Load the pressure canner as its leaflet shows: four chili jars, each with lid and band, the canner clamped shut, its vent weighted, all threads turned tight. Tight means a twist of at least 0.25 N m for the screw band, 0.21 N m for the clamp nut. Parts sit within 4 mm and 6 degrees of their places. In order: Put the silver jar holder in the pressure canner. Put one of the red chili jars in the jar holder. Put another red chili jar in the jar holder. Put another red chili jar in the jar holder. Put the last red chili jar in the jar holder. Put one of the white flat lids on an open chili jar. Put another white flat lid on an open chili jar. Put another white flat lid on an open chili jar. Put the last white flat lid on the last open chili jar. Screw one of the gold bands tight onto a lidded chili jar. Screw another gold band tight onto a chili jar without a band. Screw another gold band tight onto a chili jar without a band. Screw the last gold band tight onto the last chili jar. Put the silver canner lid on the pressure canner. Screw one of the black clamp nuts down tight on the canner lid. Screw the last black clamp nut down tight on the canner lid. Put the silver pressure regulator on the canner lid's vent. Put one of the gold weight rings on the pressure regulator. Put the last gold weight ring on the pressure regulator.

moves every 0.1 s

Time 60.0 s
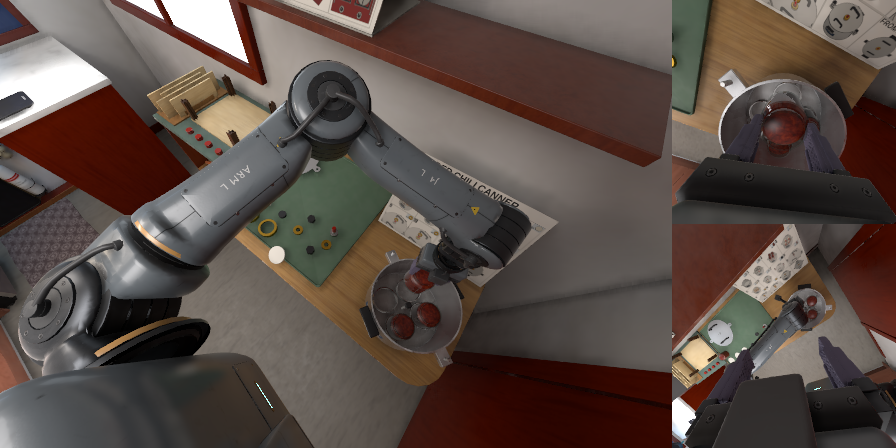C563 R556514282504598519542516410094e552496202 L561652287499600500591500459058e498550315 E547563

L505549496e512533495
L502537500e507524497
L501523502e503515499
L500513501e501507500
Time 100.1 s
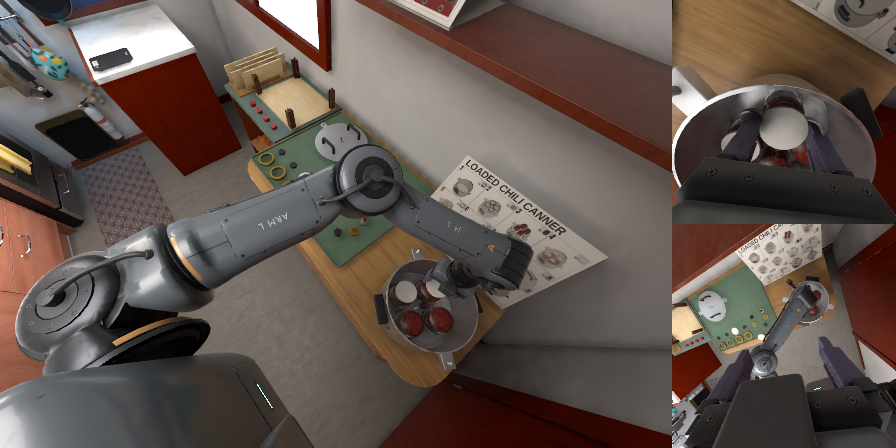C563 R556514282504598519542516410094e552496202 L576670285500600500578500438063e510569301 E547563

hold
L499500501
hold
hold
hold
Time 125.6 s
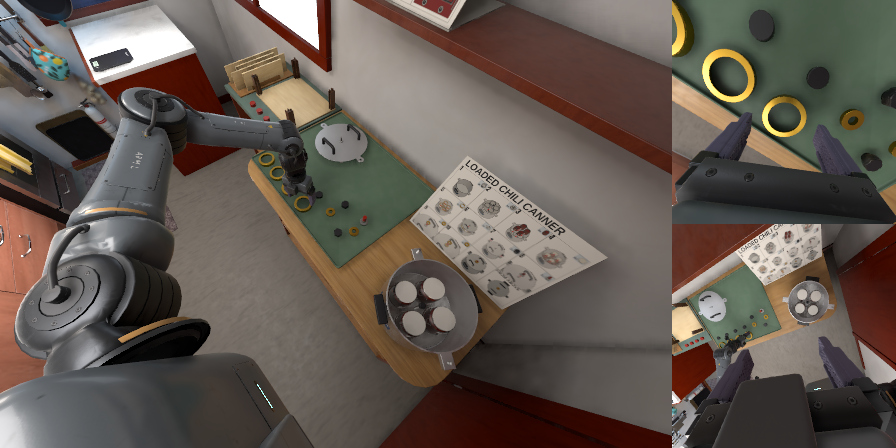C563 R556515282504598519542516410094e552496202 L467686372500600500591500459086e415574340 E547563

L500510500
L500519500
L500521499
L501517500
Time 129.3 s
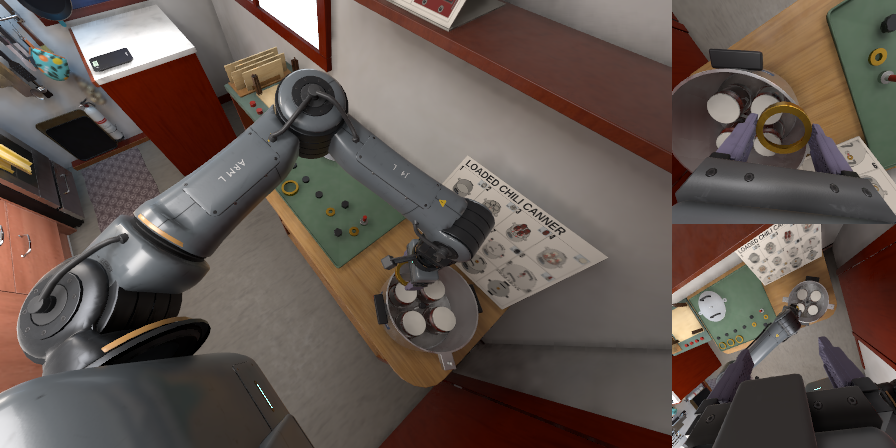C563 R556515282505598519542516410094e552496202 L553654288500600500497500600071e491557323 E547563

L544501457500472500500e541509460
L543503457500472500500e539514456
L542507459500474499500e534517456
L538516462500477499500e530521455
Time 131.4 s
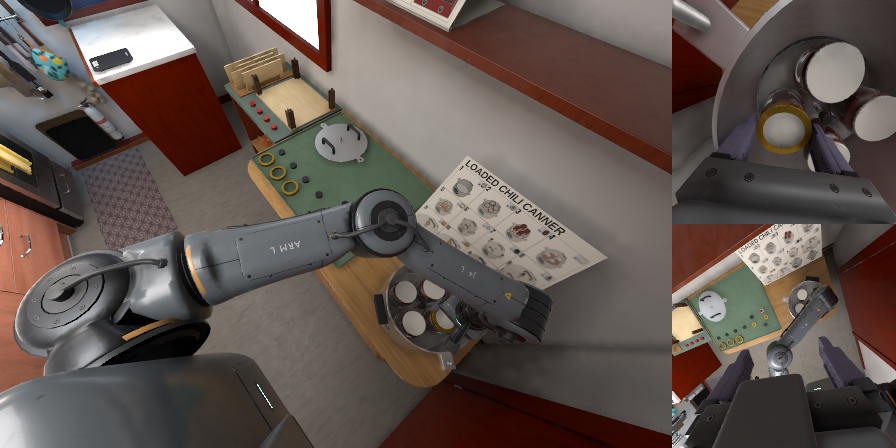C563 R556515282504598519542516410094e552496202 L578675263499600500441500580071e516577289 E547563

L500503500500510499500
L500503500500522499500e501494500
L500503500500534500500
L500503500500544500500
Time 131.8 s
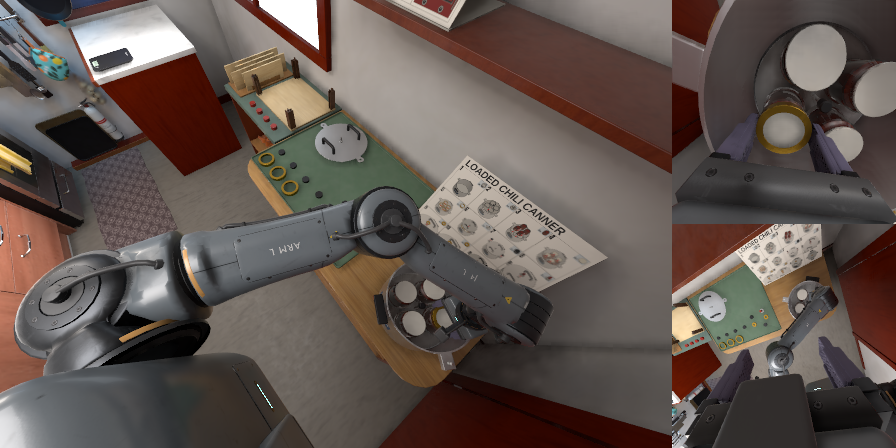C563 R556515282505598519542516410094e552496202 L579675263500600500476500597071e516575288 E547563

L499503500500550500500
L499503500500552500500e500498499
L499503500500553500500e499504501
L499503500500553500500e499504501
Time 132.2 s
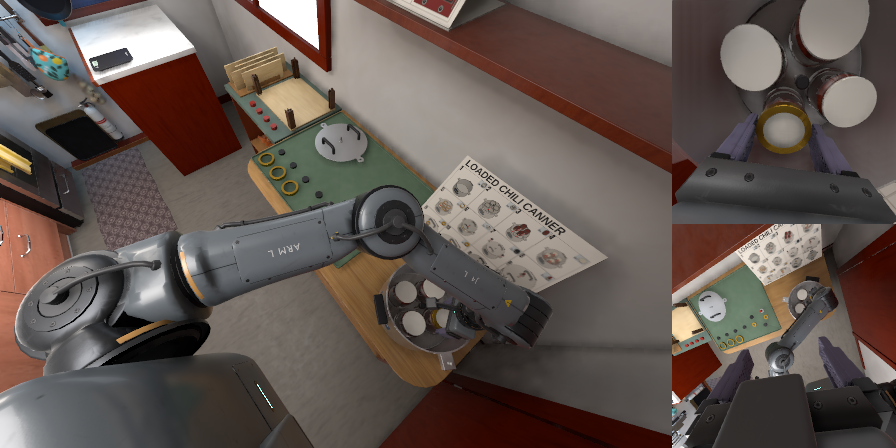C563 R556514282504598519542516410094e552496202 L579675263500600500552500585071e517573288 E547563

L499503499500553500500e499502500
L499503499500554500500e499501500
L499503499500554500500e500502500
L499503499500554500500e500502500
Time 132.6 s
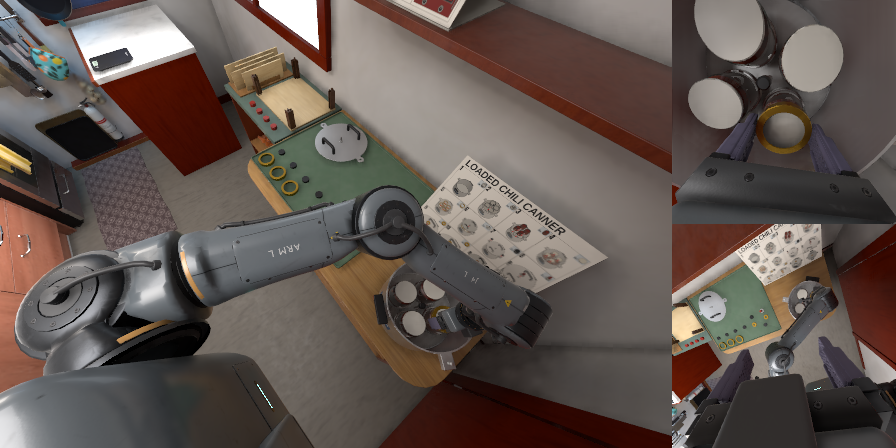C563 R556514282504598519542516410094e552496202 L579675263500600500598500521071e517573288 E547563

L499503500500554500500e501502500
L499503500500553500500e499499500
L498503500500553500500e500500501
L498503500500554500500e499503502
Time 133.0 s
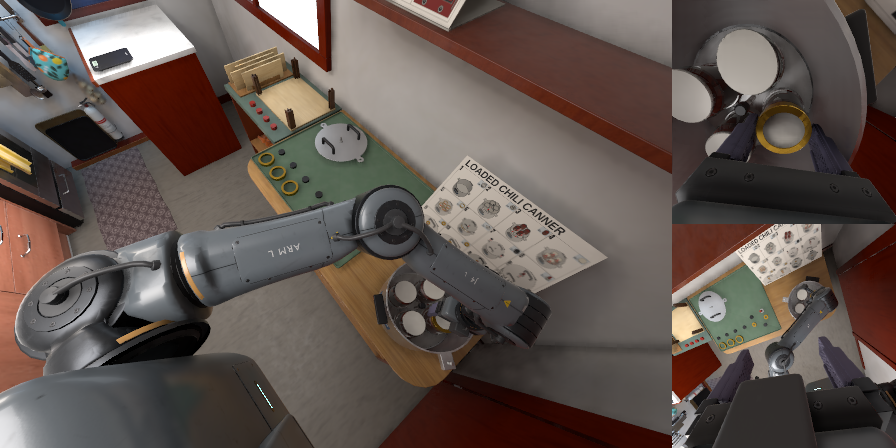C563 R556514282505598519542516410094e552496202 L579675263500600500583500444071e517573288 E547563

L499503500500554500500e499503501
L499503500500553500500e501502500
L499503500500553500500e500501500
L499503500500554500500e500500500
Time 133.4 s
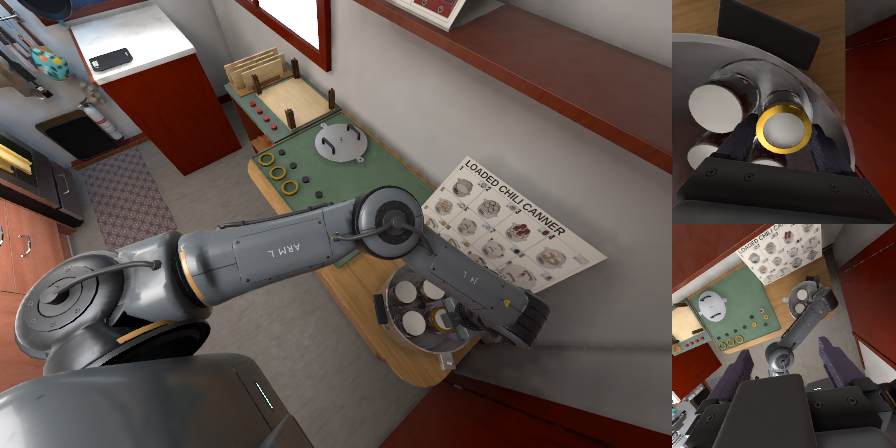C563 R556515282505598519542516410094e552496202 L579675263500600500516500401071e517573288 E547563

L499503500500554500500e501502500
L499503501500554500500e500503501
L499503501500553500500e501501500
L499503501500553500500e500501500
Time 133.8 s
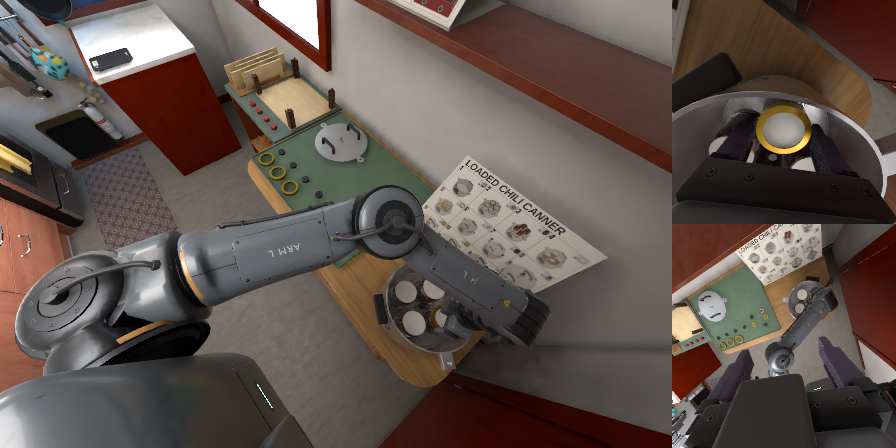C563 R556514282505598519542516410094e552496202 L579675263500600500440500420071e517573288 E547563

L499503501500554500500e500504501
L499503501500553500500e500501500
L499503501500550500500e501502500
L499503501500545500500
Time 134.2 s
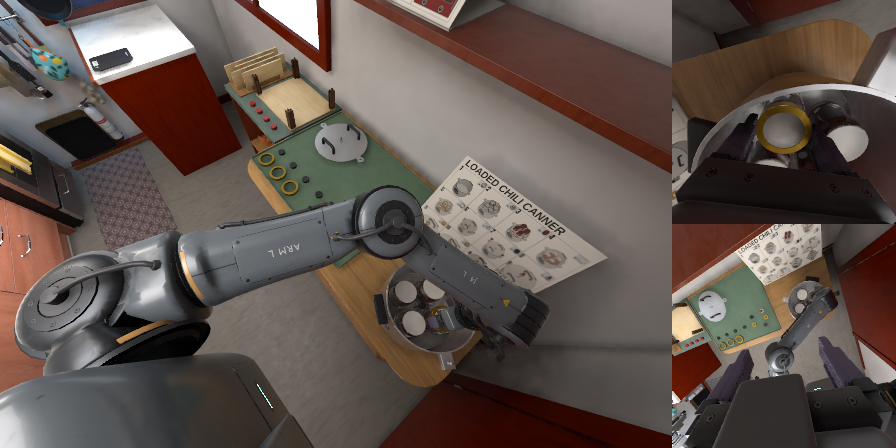C563 R556514282505598519542516410094e552496202 L578676263500600500401500485071e517573288 E547563

L499503500500534500500
L499503500500523500500
L499503500500512500500
hold
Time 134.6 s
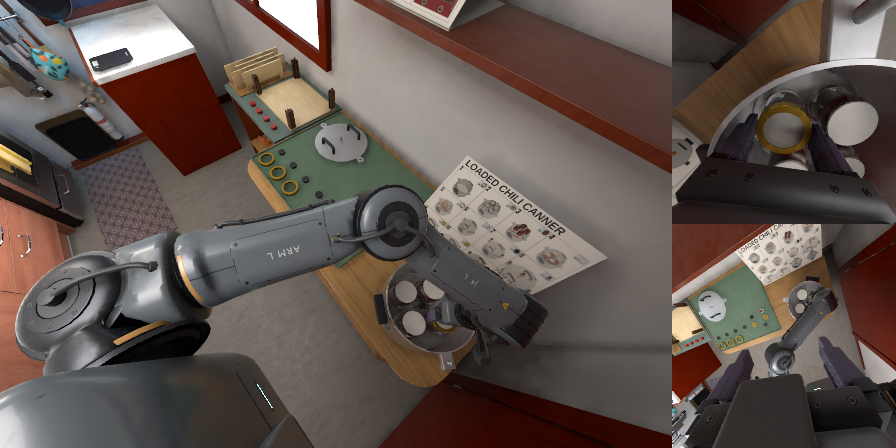C563 R556514282505598519542516410094e552496202 L578676263500600500401500514071e517570287 E547563

hold
L499502500500500500510
L499502500500500500506
hold
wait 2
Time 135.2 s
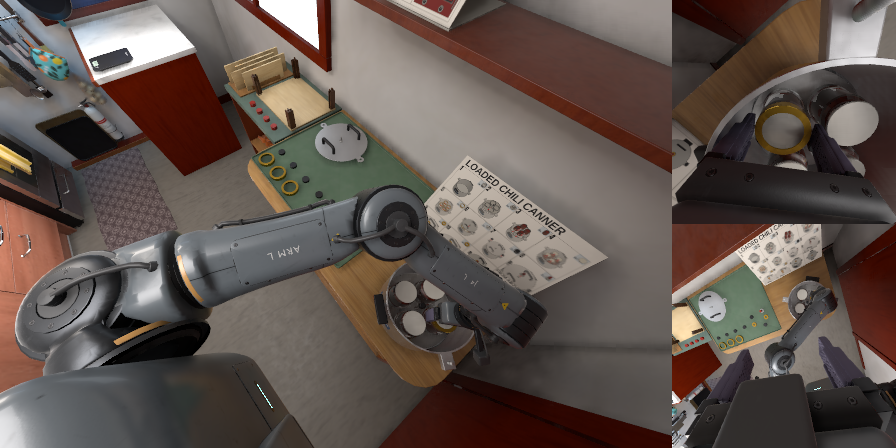C563 R556514282504598519542516410094e552496202 L578676263500600500401500514077e517571287 E547563

hold
hold
L501496500500495500500
L501492500500488500500
L501491501501479500500
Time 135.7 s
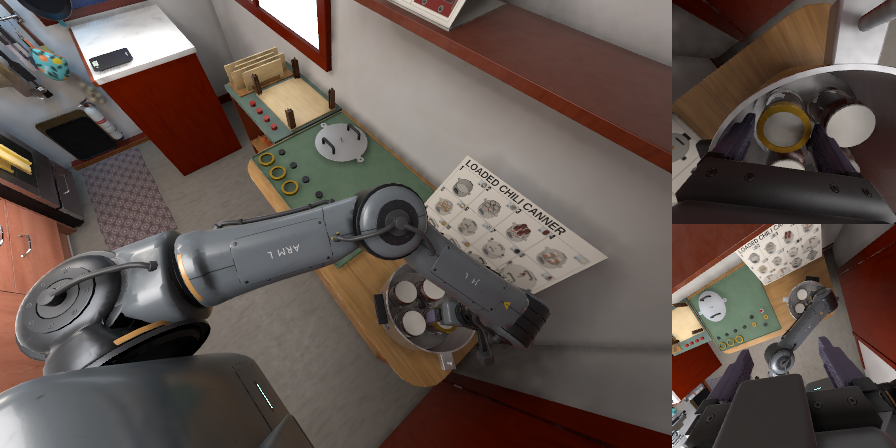C563 R556514282504598519542516410094e552496202 L578674263500600500400500505077e517570287 E547563

L500494500500473500500
L500496500500474500500
L499497501500479500500
L500499499500488500500
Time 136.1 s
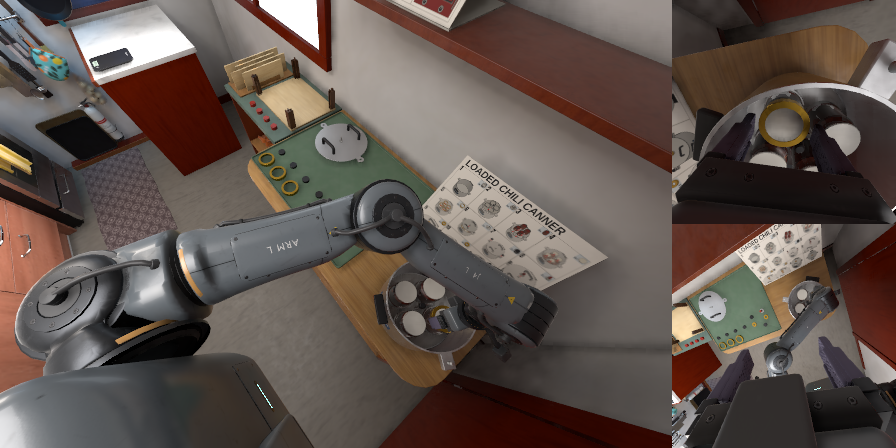C563 R556514282504598519542516410094e552496202 L579672263500600500404500472077e516572289 E547563

hold
hold
hold
L500500500500491500478
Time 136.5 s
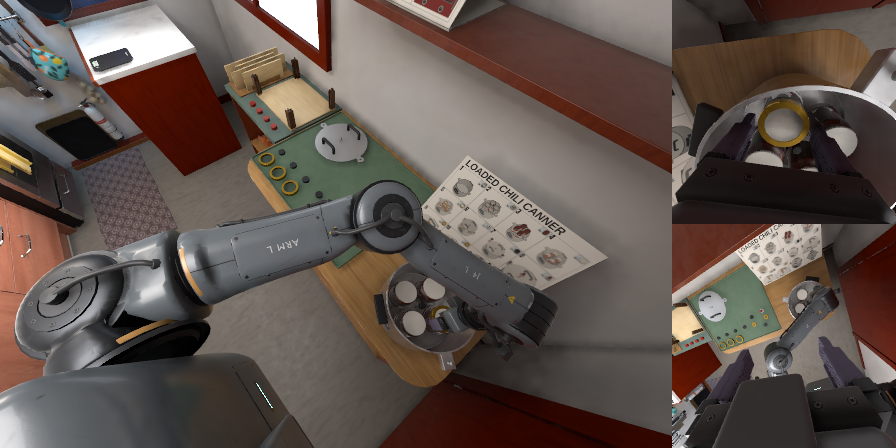C563 R556514282504598519542516410094e552496202 L578672263500600500406500465077e516572289 E547563

L500500500500479500500
L500500501500468500500
L500500501500459500500
L500500500500454500500
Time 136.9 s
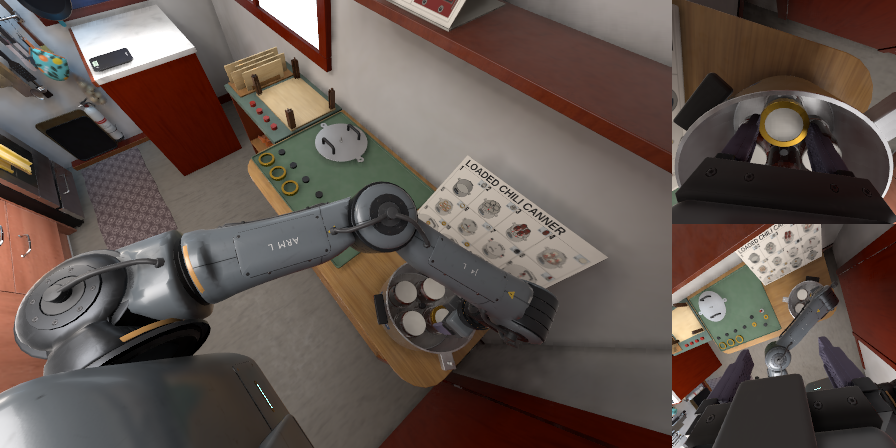C563 R556514282504598519542516410094e552496202 L578672263500600500432500427057e516576290 E547563

L500500500500451500500e499508501
L500500500500449500500e500501500
L500500500500450500500
L500500500500450500500e500501500
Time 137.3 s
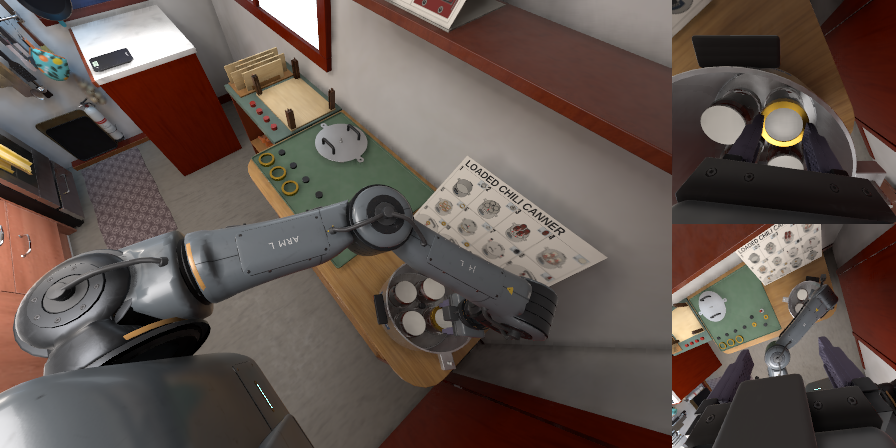C563 R556515282505598519542516410094e552496202 L579672263500600500502500400055e515579290 E547563

L500501500500449500500e501496499
L500500499500449500500
L499500500500450501500e500501499
L500500501500450501500e502496497
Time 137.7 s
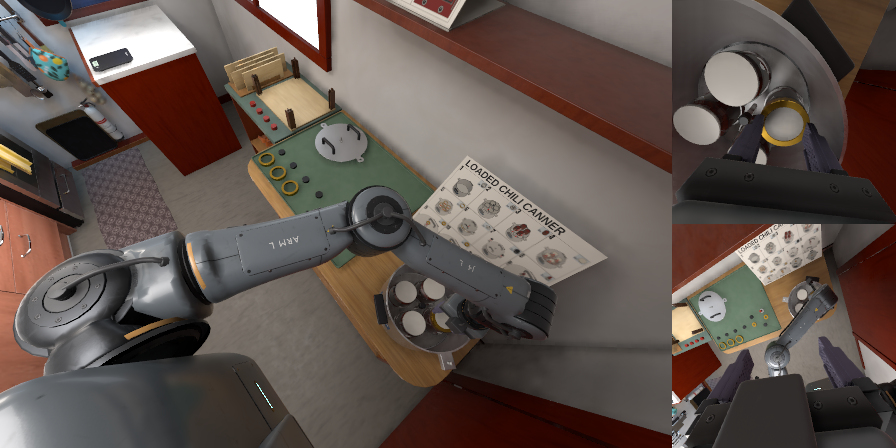C563 R556515282504598519542516410094e552496202 L578672263500600500572500430055e515578290 E547563

L501499500500450500500
L500500499500452500500e500500500
L499501500500456500500e500497501
L500499500500466500500e501497500
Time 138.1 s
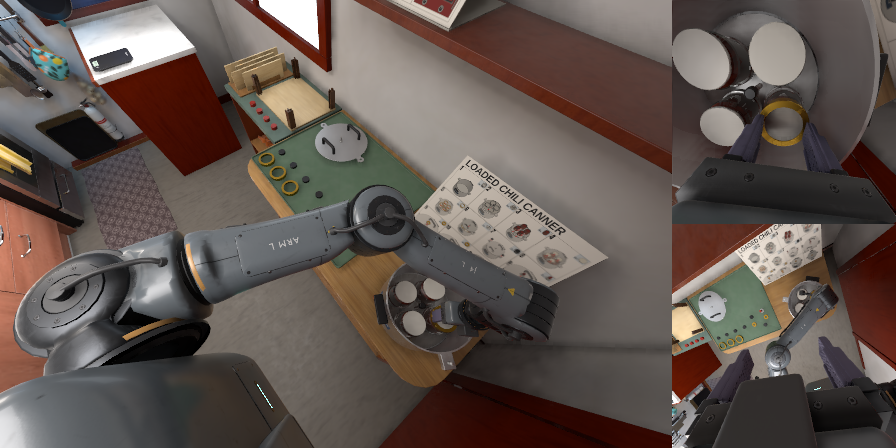C563 R556514282504598519542516410094e552496202 L579672263500600500600500495055e515577290 E547563

L499501501500477500500
L500504500500488500500
L499507500500498500500
L500506500500510500500
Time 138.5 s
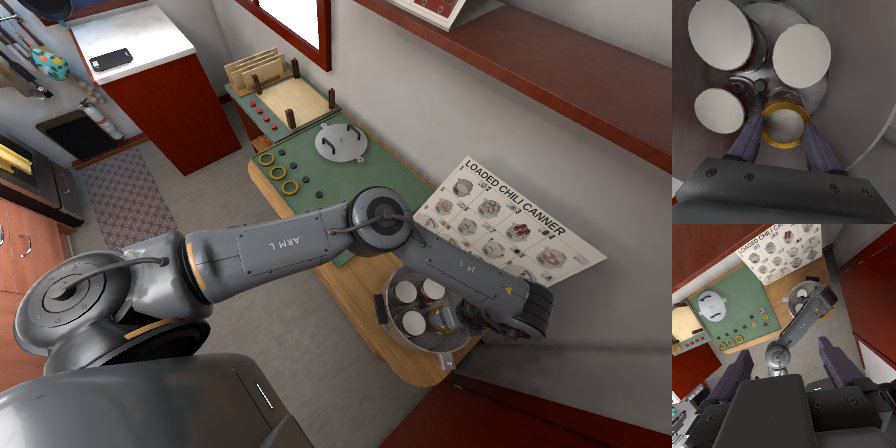C563 R556515282505598519542516410094e552496202 L578673263500600500599500517055e515579290 E547563

L499505500500521500500
L499507500500534500500
L498509499500544500500
L497510499500550500500
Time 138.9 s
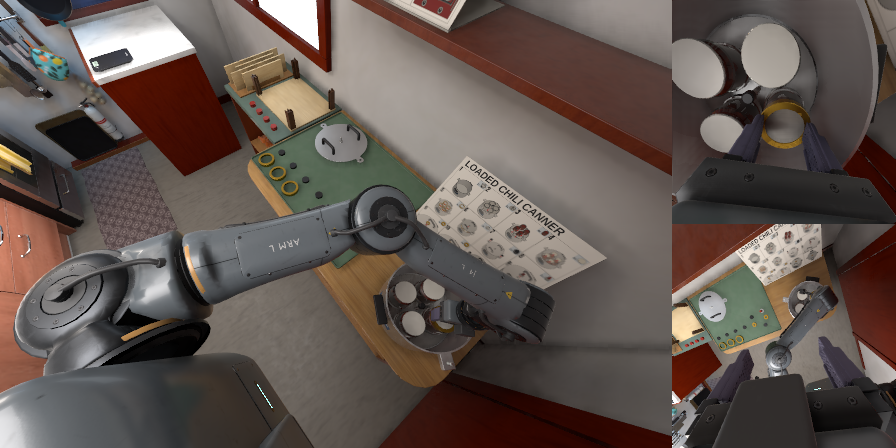C563 R556515282505598519542516410094e552496202 L578674263500600500595500470055e516576289 E547563

L497512499500553500500
L496514499500554500500e501498497
L495515499500554500500e500507500
L495517499500554500500e500511500
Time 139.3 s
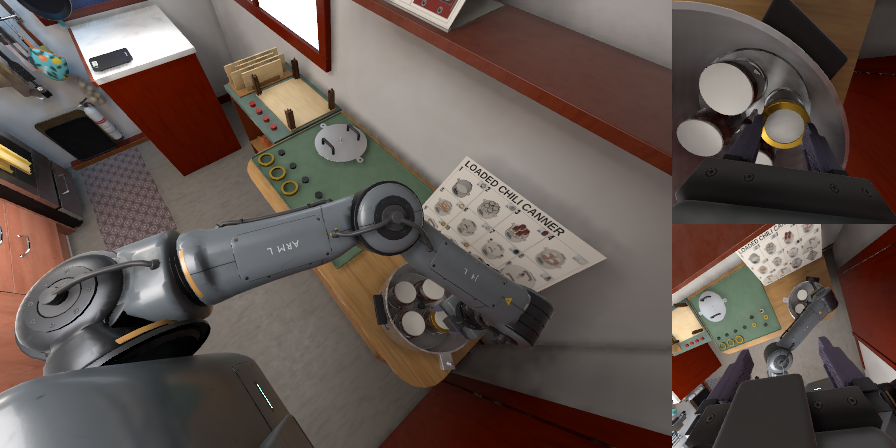C563 R556515282505598519542516410094e552496202 L578674263500600500545500411055e516572289 E547563

L494519499500554500500e500510500
L494519499500555500500e500511500
L494519498500554501500e500511497
L493519499500554501500e500511498
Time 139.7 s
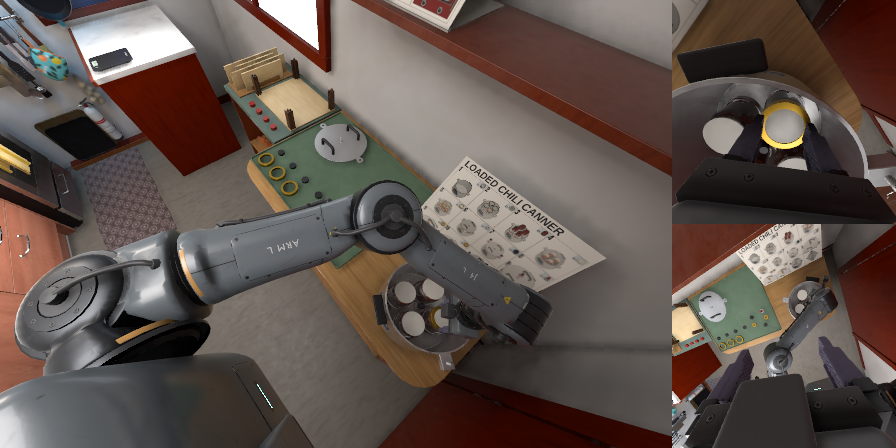C563 R556515282505598519542516410094e551496201 L579674263501600500467500406055e516572289 E547563

L493519499500554500500e501510500
L493519499500554500500e501509499
L493518499501554501500e499512498
L494518499501551500500e500511499
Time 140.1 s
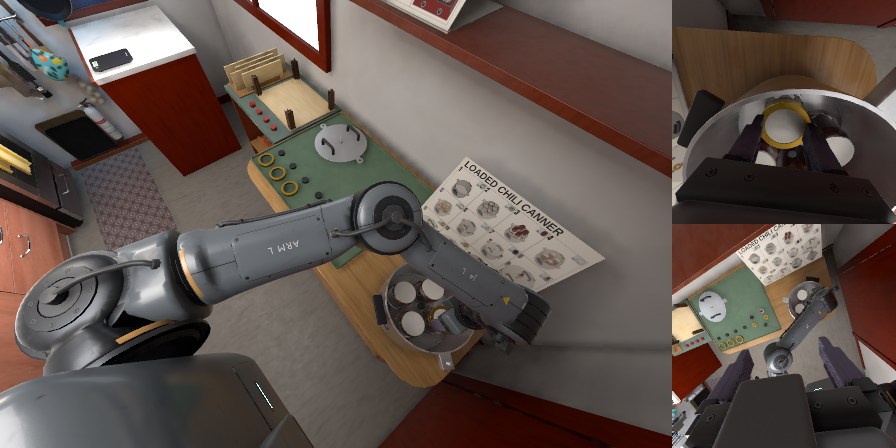C563 R556515282505598519542516410094e551496201 L578674263501600500413500450055e516573289 E547563

L494519499500545500500
L494519499500535500500
L494519499500525500500
L494519499500514500500
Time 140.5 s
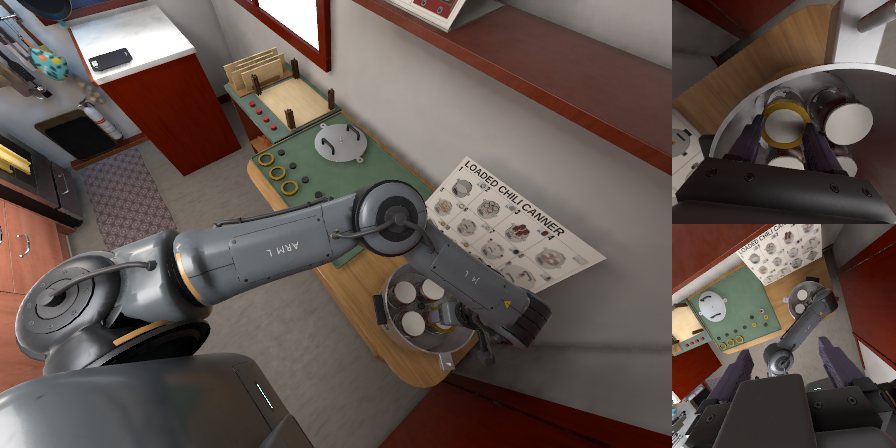C563 R556514282505598519542516410094e551496201 L578674263500600500400500510055e517569288 E547563

hold
hold
L494509500500500500522
L494498501500498500500
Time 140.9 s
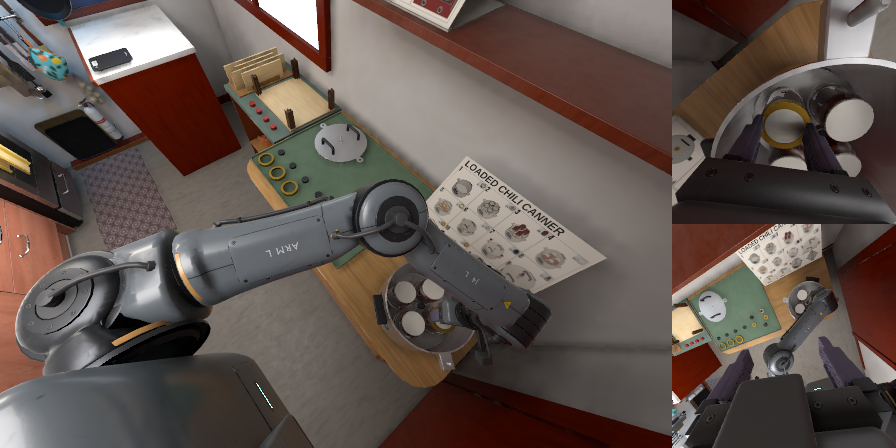C563 R556514282505598519542516410094e552496202 L578674263500600500401500512055e517569288 E547563

L491479506500496500500
L489461513500492500500
L480460525500486500500
L469469534500480500500
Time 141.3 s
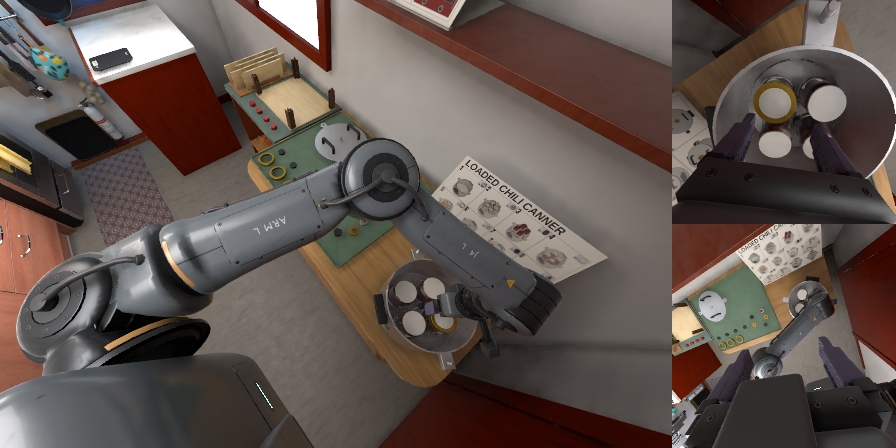C563 R556514282504598519542516410094e552496202 L572661269500600500400500499077e511560299 E547563

L462481541500476500500
L459492542499474501500
L458499543499473501500
L458503544500473500500
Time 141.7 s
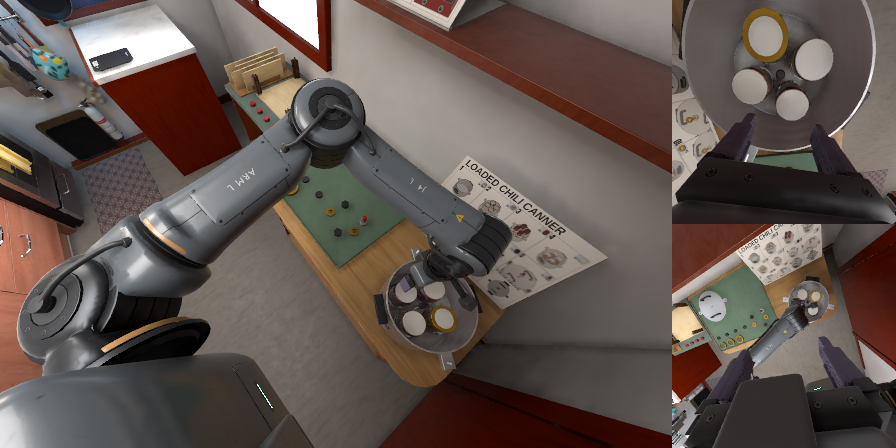C563 R556514282504598519542516410094e552496201 L554655288500600500408500461077e495557320 E547563

L458506543500473500500
L458508543500473501500
L458509543500473501500
L458510543500473501500
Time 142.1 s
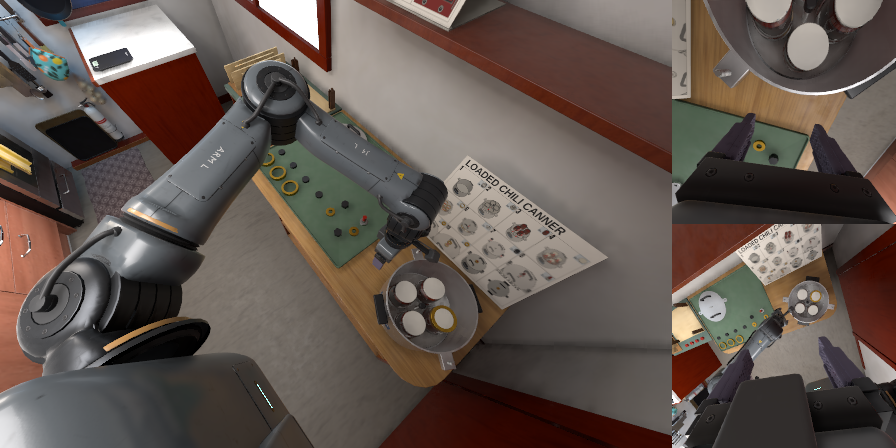C563 R556514282504598519542516410094e552496202 L536658307500600500432500426077e474560334 E547563

L458512543500473500500
L459513542500473500500
L458514542500473501500e454508512
L459514543500473500500e455507508
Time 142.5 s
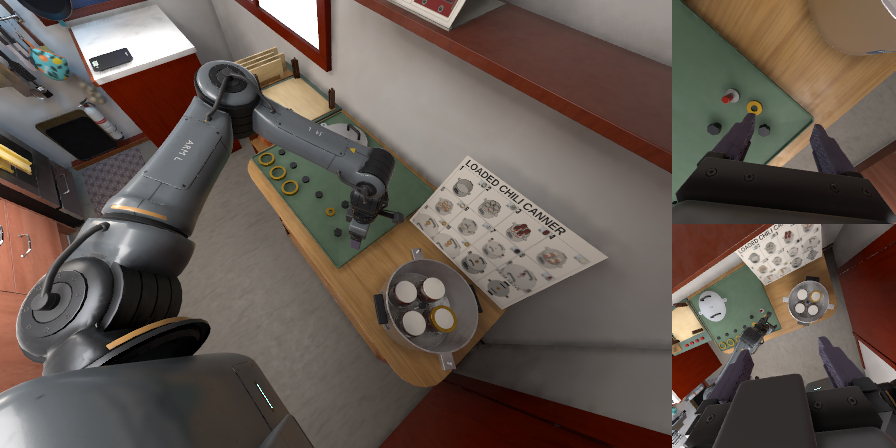C563 R556514282504598519542516410094e552496202 L517664326500600500469500405077e452564342 E547563

L460513542500473500500e456505506
L459513542501474500500
L459514543501474500500
L458515542500473500500
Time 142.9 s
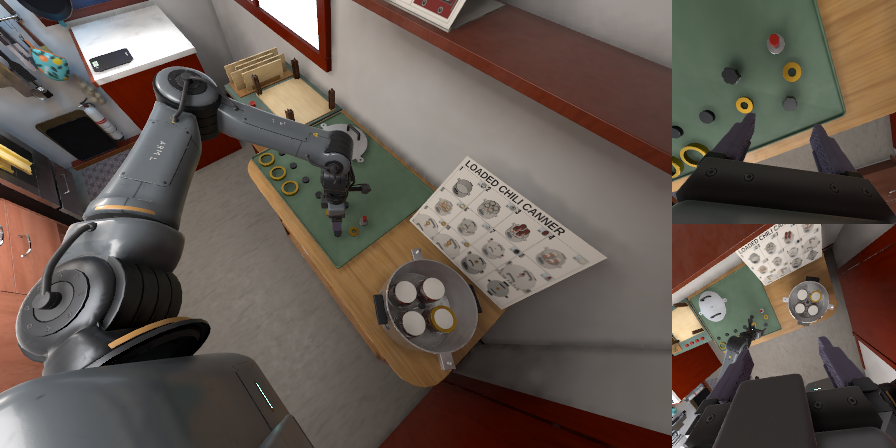C563 R556515282504598519542516410094e552496202 L498670344500600500510500400077e433567343 E547563

L460514542500473500500
L459514542500473500500
L459514542500474500500
L459513543500473500500
